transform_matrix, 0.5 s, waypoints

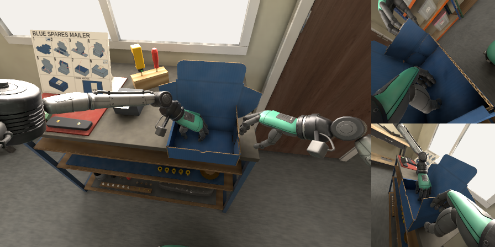R 466 -138 892, 6 36 -93, 64 70 31, 42, tips 15 18 124, 21 75 126, 4 75 125, -12 76 122, -27 78 109. L 533 47 779, 14 0 -99, -1 100 0, 42, tips 15 -18 125, 21 -75 126, 4 -75 125, -13 -76 122, -27 -78 109. Base. Head 8 41. Camera 129 11 1305, 67 10 -74, 14 -99 -2
right matrix: -0.768 0.637 0.060 0.466 0.612 0.703 0.362 -0.138 0.188 0.315 -0.930 0.892; gripper: 0.042; thumb: 0.015 0.018 0.124; index: 0.021 0.075 0.126; middle: 0.004 0.075 0.125; ring: -0.012 0.076 0.122; little: -0.027 0.078 0.109
left matrix: -0.990 -0.006 0.142 0.533 -0.006 1.000 0.002 0.047 -0.142 0.001 -0.990 0.779; gripper: 0.042; thumb: 0.015 -0.018 0.125; index: 0.021 -0.075 0.126; middle: 0.004 -0.075 0.125; ring: -0.013 -0.076 0.122; little: -0.027 -0.078 0.109
base: 0.000 0.000 0.000
head: 0.139 0.720

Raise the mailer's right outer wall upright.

right matrix: -0.948 0.319 0.021 0.491 0.304 0.881 0.362 -0.120 0.097 0.349 -0.932 0.876; gripper: 0.043; index: 0.021 0.076 0.126
left matrix: -0.991 -0.003 0.136 0.531 0.002 0.999 0.033 0.051 -0.136 0.033 -0.990 0.765; gripper: 0.043; thumb: 0.015 -0.019 0.125; index: 0.023 -0.078 0.126
head: 0.139 0.718
